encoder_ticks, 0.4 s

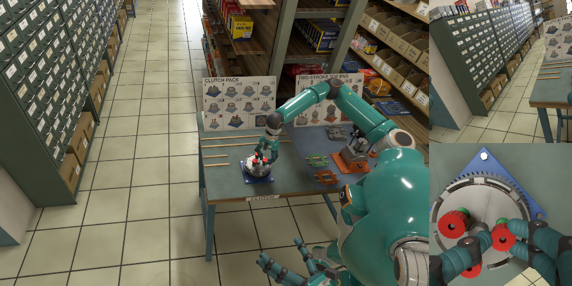R joints 106 61 -96 97 104 -74 -112, 489 -191 106, 1 0 -100, -97 23 -1, 13, tips 0 -15 145, 12 15 146, -12 15 146. L joints -6 52 53 137 -76 53 -124, 361 335 338, 81 -58 -7, -56 -75 -36, 126, tips 0 75 145, 12 -74 147, -12 -74 147. Torso joints 477. Base. Camera 445 679 1011, 23 -68 -70, -93 -36 4
3258,2742,952,3155,3231,1209,771,13,0,-15,145,12,15,146,-12,15,146,1977,2639,2654,3612,1179,2653,638,126,0,75,145,12,-74,147,-12,-74,147,477,0,0,2048

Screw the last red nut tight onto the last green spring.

3287,2741,904,3156,3255,1236,1323,0,0,10,132,12,-3,138,-12,-3,138,1975,2638,2651,3612,1178,2653,637,126,0,75,145,12,-74,147,-12,-74,147,477,0,0,2048
